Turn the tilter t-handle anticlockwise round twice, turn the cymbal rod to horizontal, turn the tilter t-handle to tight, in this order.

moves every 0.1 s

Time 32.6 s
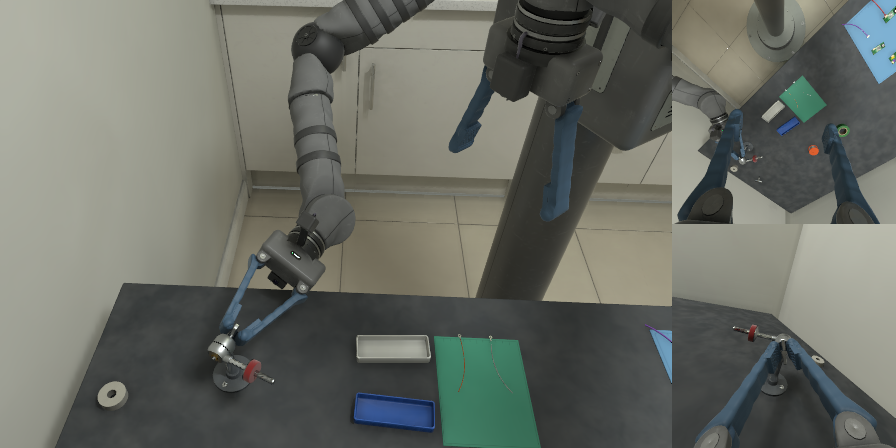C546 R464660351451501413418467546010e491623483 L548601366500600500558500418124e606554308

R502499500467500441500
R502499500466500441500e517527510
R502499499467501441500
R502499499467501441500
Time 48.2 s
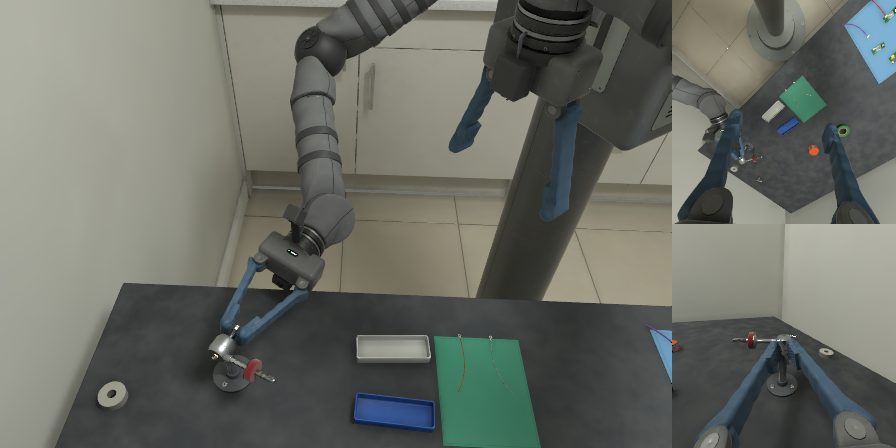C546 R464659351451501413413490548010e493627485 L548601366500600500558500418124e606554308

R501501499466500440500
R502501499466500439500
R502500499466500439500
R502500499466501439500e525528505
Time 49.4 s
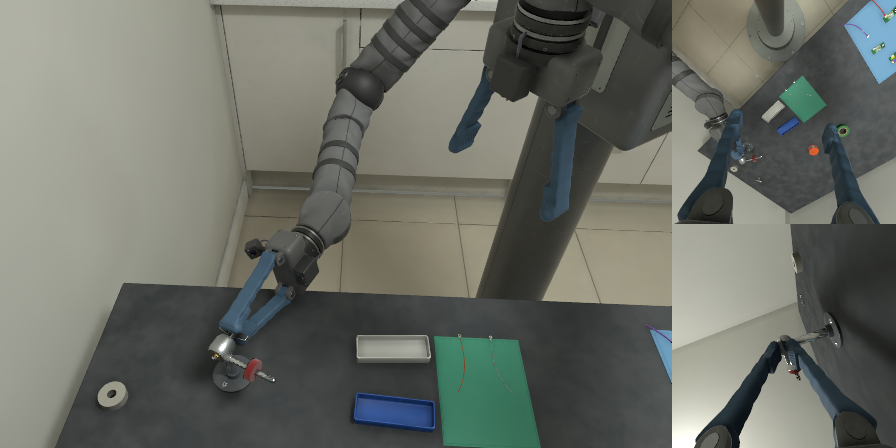C546 R464660351451500413518598490010e512648489 L548601366500600500558500418124e606554308

R503499498496499493500
R500500500500500500500
hold
hold
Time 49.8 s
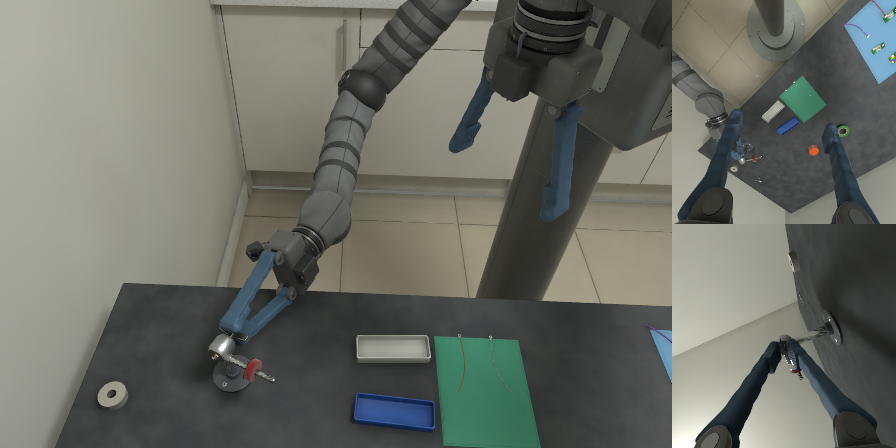C546 R464660351451500413521597488010e513649489 L548601366500600500558500418124e606554308

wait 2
R500500500500500500540
R500500500500500500540
R500500500500500500540
R500500500500500500540
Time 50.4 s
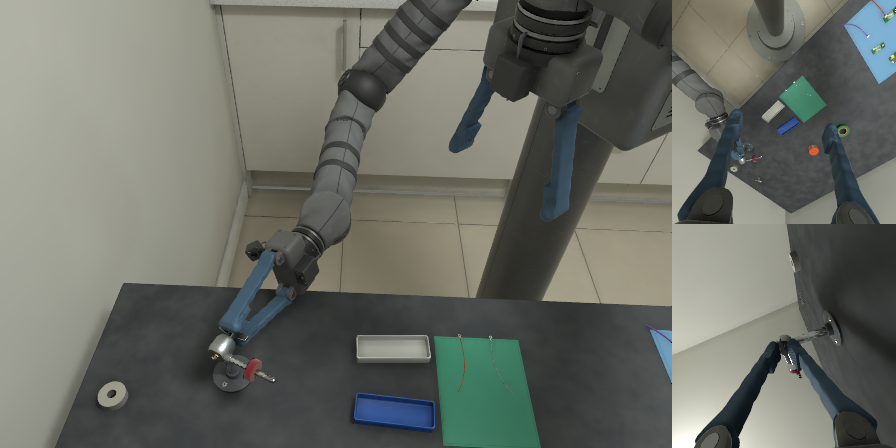C546 R464660351451500413520597489021e513649489 L548601366500600500558500418124e606554308

R500500500500500500535
hold
hold
hold
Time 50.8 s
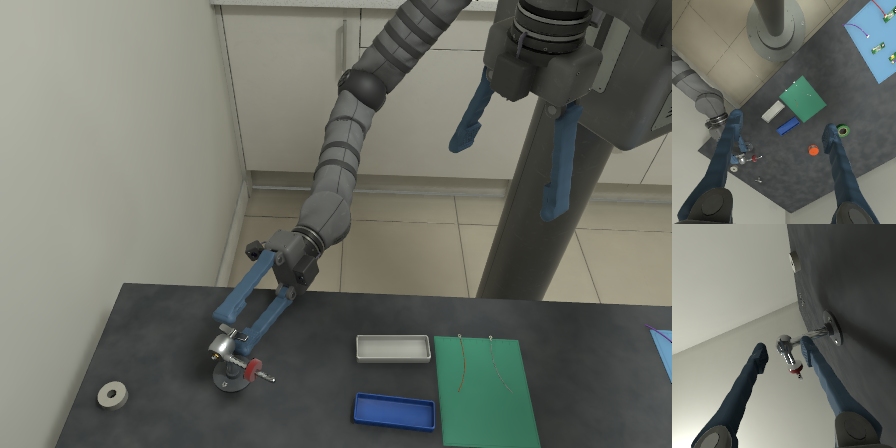C546 R464660351451500413520597489056e513649489 L548601366500600500558500418124e606554308

hold
R503500505
R508499513
R514498525
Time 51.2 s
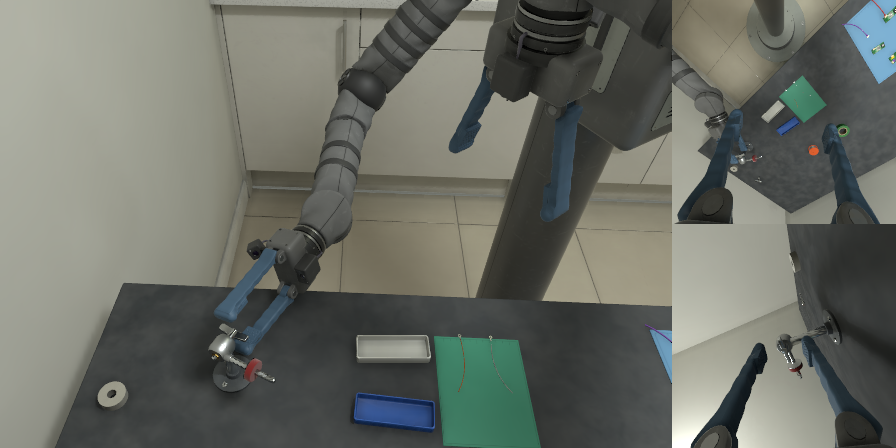C546 R465660353451500413520597489056e513649491 L548601366500600500558500418124e606554308

R519495534
R522490540
R523485541e498496545
R520483536
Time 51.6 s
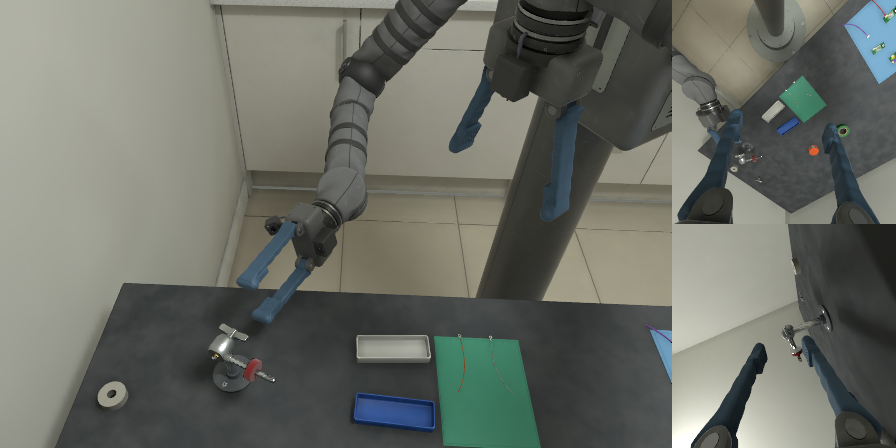C546 R472657366451500413520597489056e513650505 L548601366500600500558500418124e606554308

R516484528
R510488517
hold
hold
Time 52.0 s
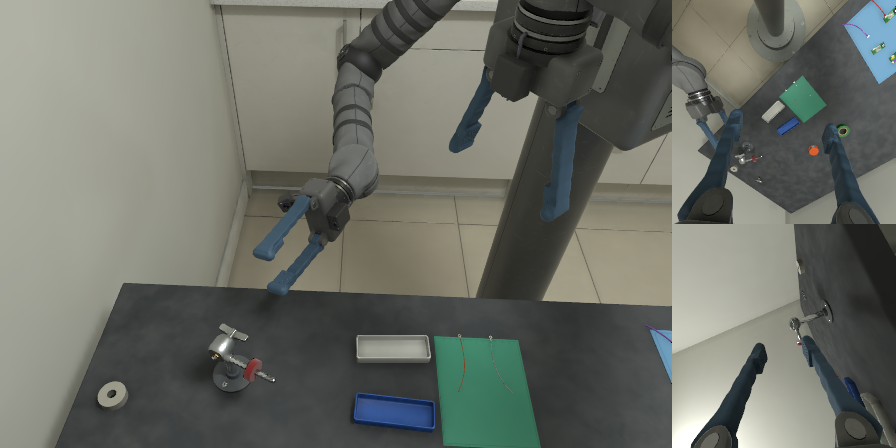C546 R476653373451500413520597489056e512648513 L548601366500600500558500418124e606554308

R500499500
hold
hold
hold
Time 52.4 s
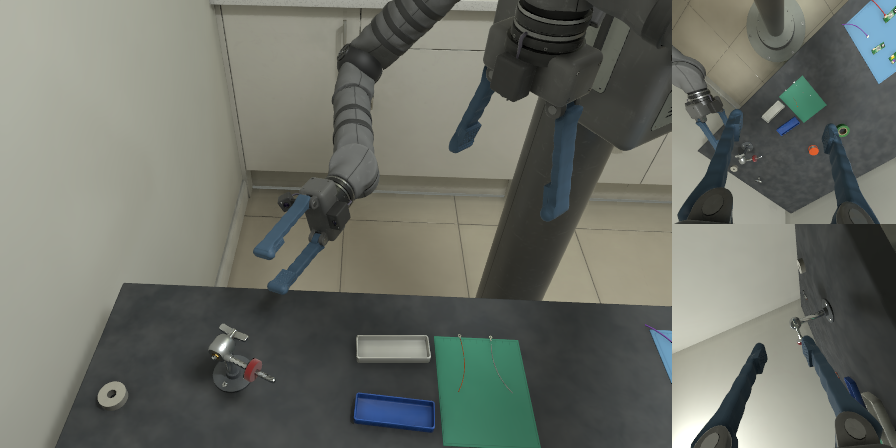C546 R476652373451500413520597489056e513648513 L548601366500600500558500418124e606554308

hold
hold
hold
hold
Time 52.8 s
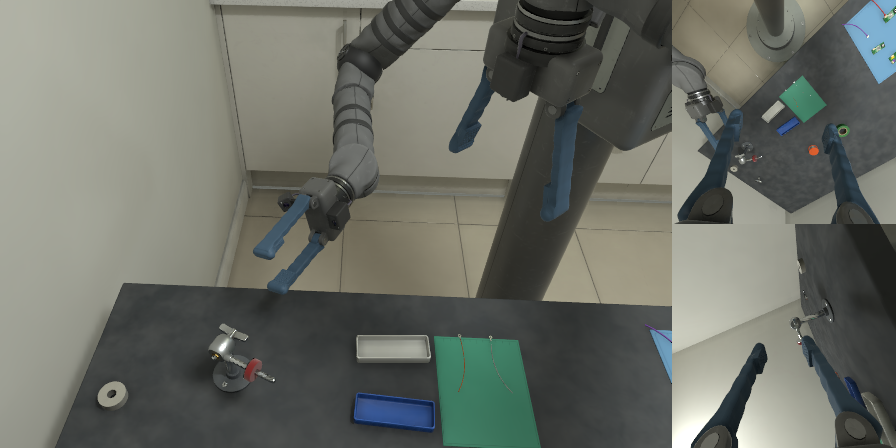C546 R476652373451500413520597489056e513648513 L548601366500600500558500418124e606554308

done
